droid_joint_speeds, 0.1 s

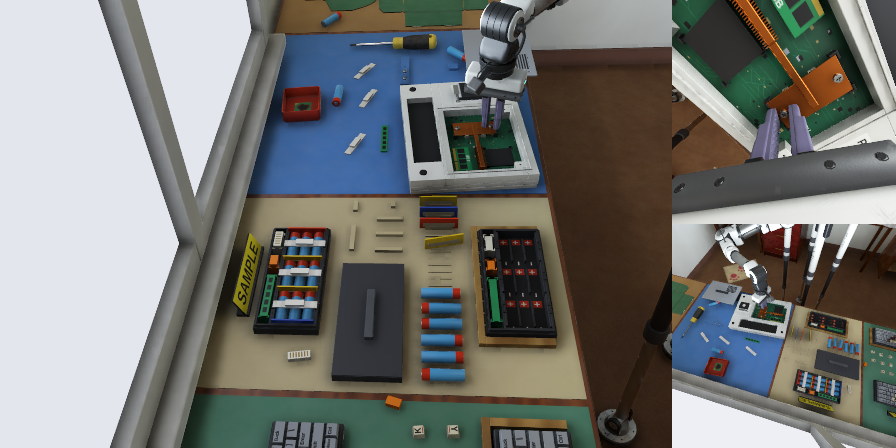R joints 29 72 -95 127 -108 96 165, 545 227 803, 1 1 -100, 93 38 1, 13. Torso joints 626. Base. Camera -135 1232 1679, 56 -46 -69, -69 -72 -8

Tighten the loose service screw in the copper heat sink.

[-0.04, 0.06, -0.02, -0.02, 0.04, -0.02, -0.32, 0.79, 0.000, 0.000, 0.000, 0.00]
